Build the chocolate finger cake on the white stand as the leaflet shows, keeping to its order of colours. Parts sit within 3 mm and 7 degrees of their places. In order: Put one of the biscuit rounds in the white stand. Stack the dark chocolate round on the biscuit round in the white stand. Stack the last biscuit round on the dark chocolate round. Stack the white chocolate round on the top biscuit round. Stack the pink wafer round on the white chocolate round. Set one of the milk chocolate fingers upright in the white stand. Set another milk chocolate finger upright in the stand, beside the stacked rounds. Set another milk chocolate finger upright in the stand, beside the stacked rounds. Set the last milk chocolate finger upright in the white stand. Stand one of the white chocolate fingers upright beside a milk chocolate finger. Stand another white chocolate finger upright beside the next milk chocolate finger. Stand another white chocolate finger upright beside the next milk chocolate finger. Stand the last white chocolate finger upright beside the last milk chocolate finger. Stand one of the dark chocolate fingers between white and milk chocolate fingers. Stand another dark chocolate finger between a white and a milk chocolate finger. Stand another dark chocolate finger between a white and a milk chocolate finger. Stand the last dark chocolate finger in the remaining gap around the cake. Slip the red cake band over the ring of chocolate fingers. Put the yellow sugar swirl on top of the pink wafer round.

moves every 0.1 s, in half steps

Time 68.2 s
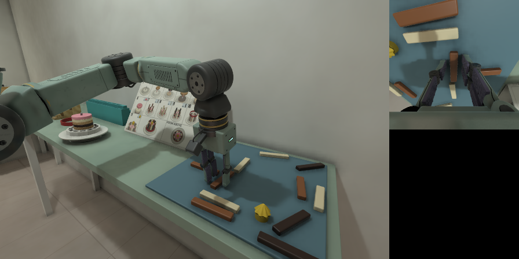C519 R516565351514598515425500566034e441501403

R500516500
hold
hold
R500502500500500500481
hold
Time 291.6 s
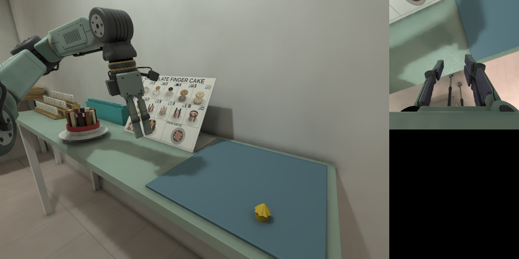C519 R465540368514599509554500416046e379492407

R606524433496520504500e660514525
R606526431496520504500e652502503
R606526433496520504500e642498487
R606526433496520504500e646530485
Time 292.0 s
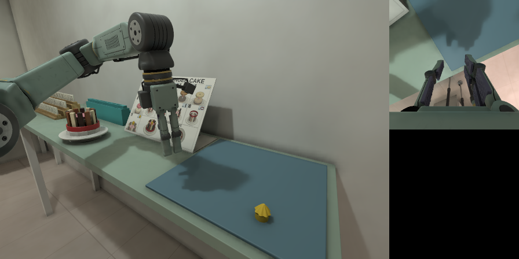C519 R487545354510599505542501409046e412493409

R608526433496520504500e644536475
R608528433498520506500e634528461
R606524435498518504500
R606524433498518504500
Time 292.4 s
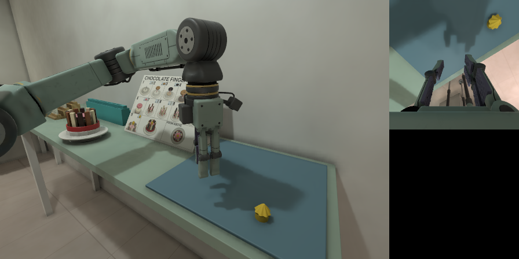C519 R506550341505600503530501405046e441498400

R610526433498520504500
R604528437498520504500
R594524443498518504500
R574520458498514502500
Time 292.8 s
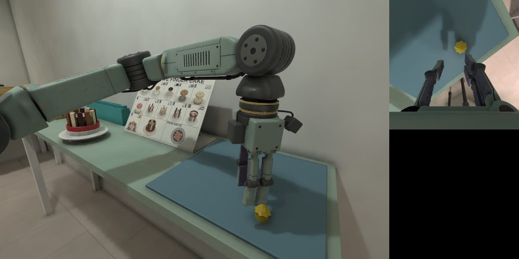C519 R529555325500600501515501401046e462502385

R546514476
R524506492500504498500
hold
R502500502
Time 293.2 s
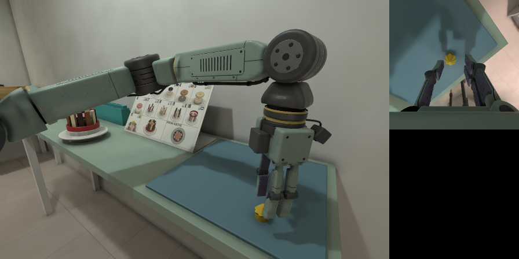C519 R536557321500600500511501401046e467504379

hold
hold
hold
R500506508
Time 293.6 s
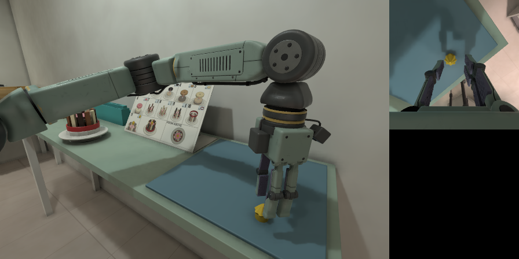C519 R536557321500600500511500401046e467504379

R498516516
R498536514
R498548506
R500544500
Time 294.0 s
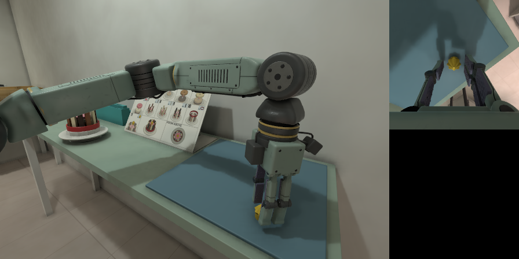C519 R535565324500600500511500401046e466507382

R500528500
R500514500
hold
hold
R500500500498500500481
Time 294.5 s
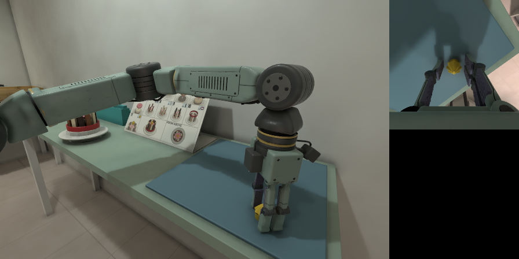C519 R535568324500600500511500401046e466508382

hold
hold
hold
hold
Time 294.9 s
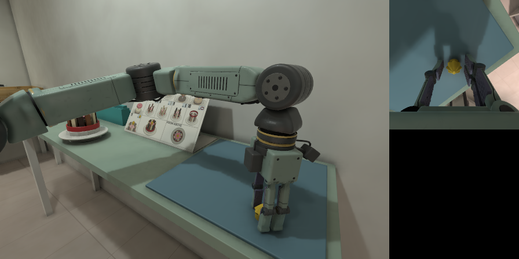C519 R535568324500600500511500401046e466509382

hold
hold
hold
hold
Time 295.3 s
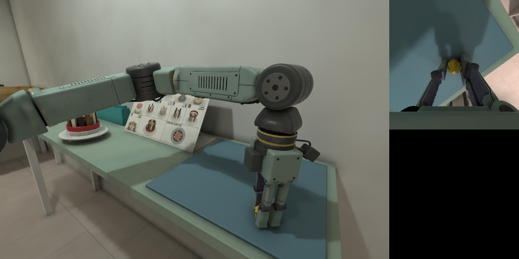C519 R535568324500600500511500401028e466509382

hold
R498496500
R494490504500498500500
R474478518500496500500
R452468534500492500500
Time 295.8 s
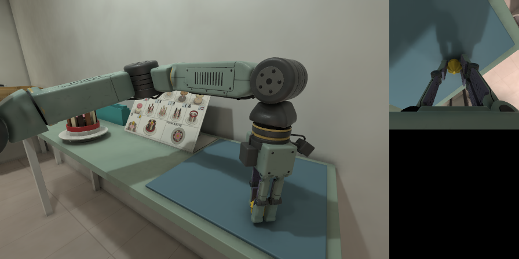C519 R532565326500600500513500401028e464507384

R426462554500488500500e434482560
R408460565500486500500
R396462573500484502500
R392462575500484502500
